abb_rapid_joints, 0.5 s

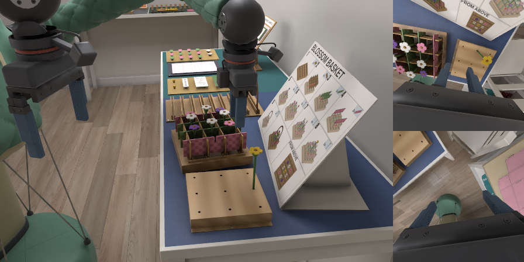R joints -21 131 29 114 126 -77 38, 646 -363 265, 0 0 -100, 0 -100 0, 110. L joints 114 10 -111 72 117 -83 78, 887 -88 178, -1 0 -100, 39 -92 -1, 39. Torso joints 486. Camera 984 -756 516, -24 84 -48, 96 26 -3
T_ROB_R: MoveAbsJ [-20.6,130.7,29.4,114.5,125.6,-77.4,38.3], vmax, fine, tool0;
T_ROB_R: g_MoveTo 110.0;
T_ROB_L: MoveAbsJ [113.6,10.5,-110.7,71.8,117.3,-83.2,78.4], vmax, fine, tool0;
T_ROB_L: g_MoveTo 38.6;
Set_torso [485.9];

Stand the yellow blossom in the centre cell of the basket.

T_ROB_R: MoveAbsJ [-20.5,130.8,29.5,114.6,125.7,-77.4,38.5], vmax, fine, tool0;
T_ROB_L: MoveAbsJ [109.7,2.0,-110.1,57.3,116.8,-85.0,71.2], vmax, fine, tool0;
